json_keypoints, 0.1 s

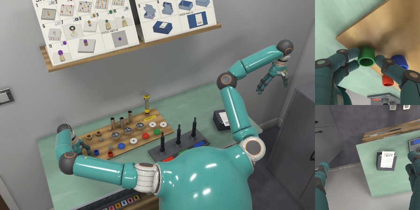R 341 -490 405, 0 0 -100, 0 100 0, 126, tips 0 -75 146, 12 74 147, -12 74 147. L 446 469 34, -17 -37 -91, 92 -40 0, 24, tips 0 21 146, 12 -20 147, -12 -21 147. Base. Camera -671 374 1376, 72 -19 -67, -26 -96 -1
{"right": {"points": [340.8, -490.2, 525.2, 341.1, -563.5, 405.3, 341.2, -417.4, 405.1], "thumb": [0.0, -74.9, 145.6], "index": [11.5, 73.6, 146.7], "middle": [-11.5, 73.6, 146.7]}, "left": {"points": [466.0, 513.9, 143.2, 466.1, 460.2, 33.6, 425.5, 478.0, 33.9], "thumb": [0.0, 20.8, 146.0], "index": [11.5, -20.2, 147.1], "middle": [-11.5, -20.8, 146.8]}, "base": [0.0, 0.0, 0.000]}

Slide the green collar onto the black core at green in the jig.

{"left": {"points": [466.3, 513.9, 143.0, 458.9, 463.4, 33.5, 432.8, 474.8, 33.7], "thumb": [0.0, 13.8, 143.5], "index": [11.5, -15.3, 145.6], "middle": [-11.5, -15.3, 145.3]}}
